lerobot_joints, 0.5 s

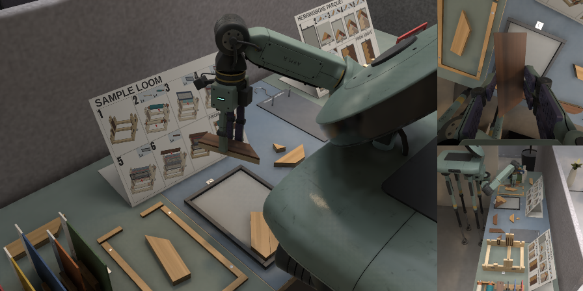R joints 80 111 -53 113 -48 111 30, 537 -79 1059, -7 7 -100, 33 -94 -9, 43. Torso joints 585. Base. Camera -44 494 1677, 58 -54 -62, -68 -73 0
{"j1.pos": 79.8, "j2.pos": 110.7, "j3.pos": -53.4, "j4.pos": 113.3, "j5.pos": -47.9, "j6.pos": 111.3, "j7.pos": 30.2, "grip.pos": 36, "t1.pos": 585.1, "forward.pos": 0.0, "left.pos": 0.0, "turn_left.pos": 0.0}

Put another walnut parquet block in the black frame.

{"j1.pos": 102.0, "j2.pos": 108.1, "j3.pos": -54.1, "j4.pos": 121.5, "j5.pos": -46.6, "j6.pos": 109.6, "j7.pos": -8.6, "grip.pos": 28, "t1.pos": 586.2, "forward.pos": -0.1, "left.pos": -0.1, "turn_left.pos": 0.0}
